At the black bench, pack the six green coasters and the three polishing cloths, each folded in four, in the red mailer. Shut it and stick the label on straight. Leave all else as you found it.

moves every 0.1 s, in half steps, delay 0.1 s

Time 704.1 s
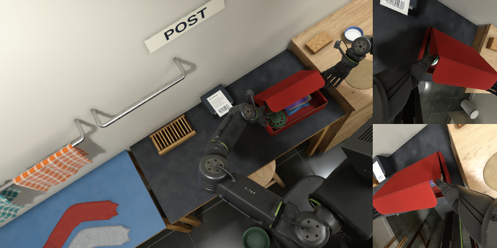C567 R580819401437525427498594534024t547588562i522620582m504628586r486622582l467603572e667753389 L533819376596525510526406478024t547413562i522379581m504372587r485378582l467396571e475754301

R503510484505498504500t504497501 L508508488504502501500
R503510484505498504500t502498502 L509510487504502501500
R503510484 L509512487506502502500
R503512484503498503500t502498502 L509512487506502502500
R503512484505498504500t501498502 L509512487507502501500
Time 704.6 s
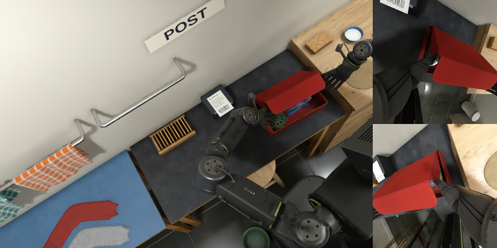C567 R581821399436526428496593537025t548587562i522620582m504628586r486622582l467603572e668752388 L534822374596526510528407476025t547413563i522379581m504372587r485378582l467396571e474754300

R503512484 L508512488
R503512484505498504500 L508512488506502502500
R505514485505498504500 L508512488506502502500
R505514485506498502500 L508512488t501501501
R505514485 L508514488504502501500
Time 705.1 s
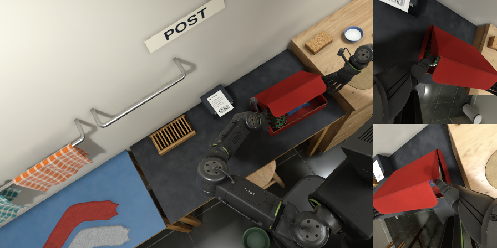C567 R582824397436527429494591540025t548586562i522620582m504628586r486622582l467603572e669751387 L535824372595527512530409472025t547413563i522379581m504372587r485378582l467396571e474754299

R502512486503498503500 L508514488504502501500
R503512487505498504500 L508514488506502502500
R503514487t500500501 L508514488506500502500
R505514488506500502500t499501500 L506514490506500502500t500501500
R505514488506500502500t498502499 L505512488504500501500t499499499
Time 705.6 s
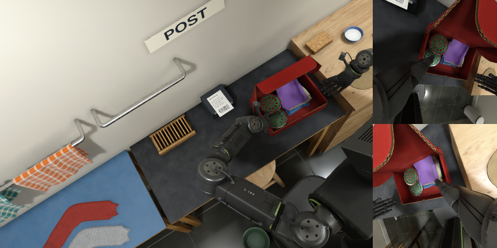C567 R583828395436528429492590543026t549585564i522620582m504628586r486622582l467603572e669751387 L536828370595528512531410469026t548414564i522379581m504372587r485378582l467396571e473755299

R506512490506500502500 L504512490504500501500
R504512490t499501499 L504512490506500502500t499499499
R504514490504500501500 L504514490
R504514490506500502500 L504514490505500504500
R504514490 L504514490505500504500
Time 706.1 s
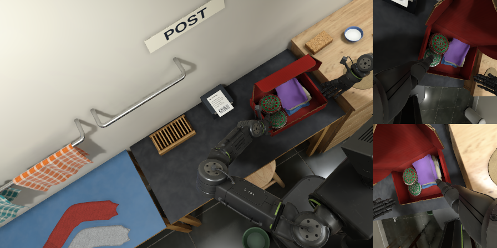C567 R584831393435530430491588546025t547587563i522620582m504628586r486622582l467603572e669751387 L537831369595529513532412465025t546413563i522379581m504372587r485378582l467396571e473756298

R505512491505500504500 L504512490
R504512493 L504512490504500501500
R504510493504500501500 L502510491504500501500
R501508493 L502508494m500498498
R501504493503500500500
